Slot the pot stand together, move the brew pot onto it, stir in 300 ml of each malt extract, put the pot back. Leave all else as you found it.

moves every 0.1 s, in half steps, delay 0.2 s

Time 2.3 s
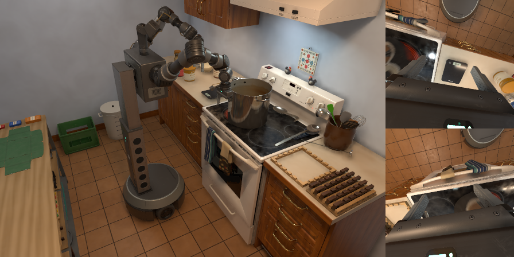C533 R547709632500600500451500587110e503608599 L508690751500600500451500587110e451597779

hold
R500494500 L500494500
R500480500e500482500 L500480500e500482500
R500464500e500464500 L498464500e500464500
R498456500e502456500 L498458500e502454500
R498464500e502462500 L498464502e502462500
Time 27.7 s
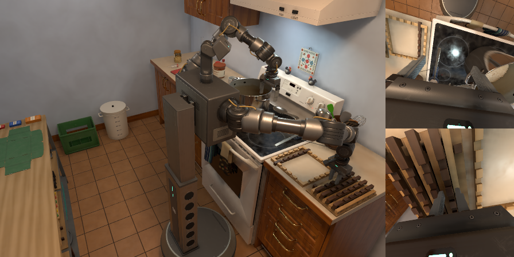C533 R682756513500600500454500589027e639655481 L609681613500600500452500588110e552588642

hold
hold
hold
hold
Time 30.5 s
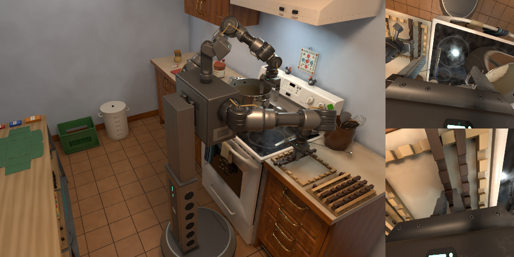C533 R650761565500600500454500589015e646660514 L609681613500600500452500588110e552588642

R502512500
R502518500
R500522502
R498526502
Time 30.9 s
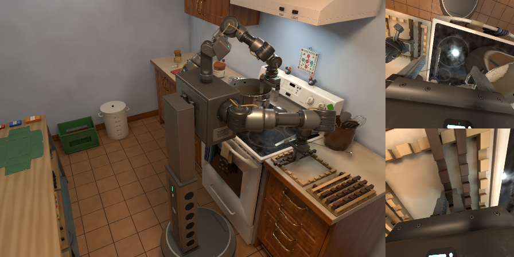C533 R651762566500600500454500589015e646661514 L609681613500600500452500588110e552588642

R498528500
R498534500
R498536500
R498528500
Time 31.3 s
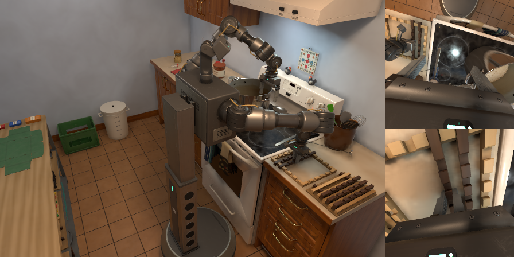C533 R651767566500600500454500589015e646664515 L609681613500600500452500588110e552588642

R500524500
R500512500
R498502500500500502512
R498498500
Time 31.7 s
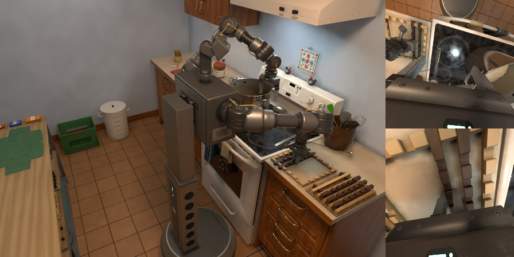C533 R651768566500600500454500589015e646665515 L608681613500600500452500588110e553588642

hold
R498496500
R498492500
R500478500
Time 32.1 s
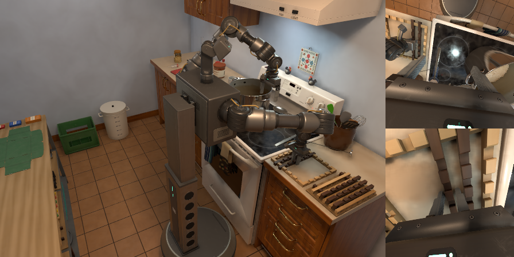C533 R651768566499600500454500589027e646665515 L610681613500600500452500588110e552588642

R503462494e503468494
R514446478
R527438454
R549450417
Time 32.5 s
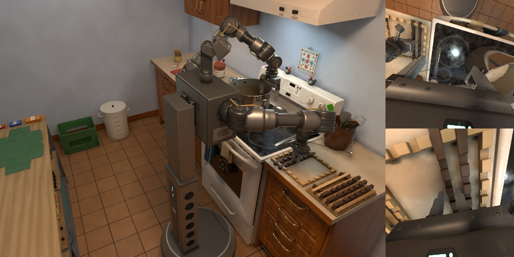C533 R651762565499600500454500589027e646662514 L609681613500600500452500588110e552588642

R568470385
R579484368500500500500e481484400
R581486369e479482414
R581484369e477486424
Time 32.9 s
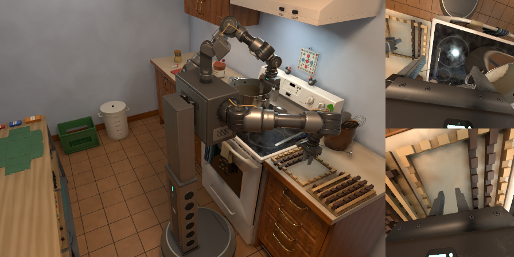C533 R662753547500600500454500589027e645655499 L609681613500600500452500588110e552588642

R576484372e478490434
R571490379e483496453
R563498394e489506468
R549508420498498498500e493522481
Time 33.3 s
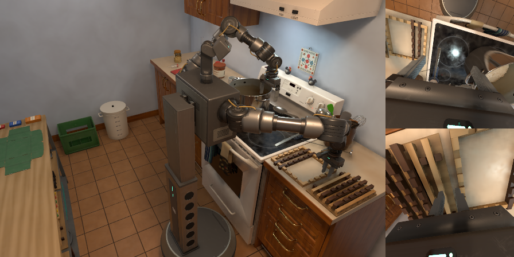C533 R676751523499600500454499589027e640652483 L609681613500600500452500588110e552588642

R530514450e496522487
R516510476e501508496
Re500504502
hold
